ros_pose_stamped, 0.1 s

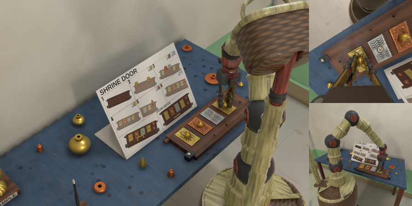R 304 -401 50, 0 0 -100, 63 78 0, 24. Base. Camera -198 1003 1422, 38 -62 -69, -85 -52 1
pose: {position: {x: 0.3041, y: -0.4005, z: 0.0503}, orientation: {x: 0.335, y: 0.942, z: 0.002, w: 0.000}}
gripper: {position: 0.0239}
base: {forward: 0.0000, left: 0.0000, turn_left: 0.000}

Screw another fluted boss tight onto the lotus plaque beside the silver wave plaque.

pose: {position: {x: 0.3044, y: -0.4005, z: 0.0497}, orientation: {x: 0.335, y: 0.942, z: 0.002, w: 0.000}}
gripper: {position: 0.0389}
